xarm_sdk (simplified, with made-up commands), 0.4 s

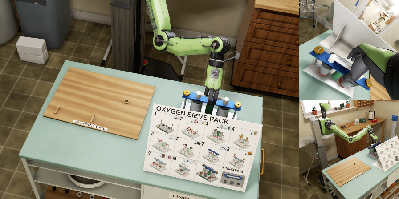R 530 -566 163, 1 -5 -100, 17 -98 5, 61, tips 15 9 124, 24 85 126, 6 84 125, -10 41 64. Base. Camera 653 -1722 1500, -21 60 -78, 92 38 4
arm.set_servo_cartesian([530.2, -566.3, 162.8, 177.2, 0.1, 9.6])
arm.set_gripper_position(538)
arm.move_thumb(15.2, 9.1, 124.4)
arm.move_index(23.9, 85.2, 125.6)
arm.move_middle(5.9, 84.5, 125.4)
arm.move_ring(-9.7, 40.6, 64.4)
base.move(0.0, 0.0, 0.0)

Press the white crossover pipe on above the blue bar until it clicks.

arm.set_servo_cartesian([530.9, -567.5, 176.5, 177.2, 0.1, 10.1])
arm.set_gripper_position(546)
arm.move_thumb(15.3, 8.4, 124.4)
arm.move_index(23.8, 85.7, 125.0)
arm.move_middle(5.8, 85.0, 125.4)
arm.move_ring(-9.8, 40.6, 65.9)
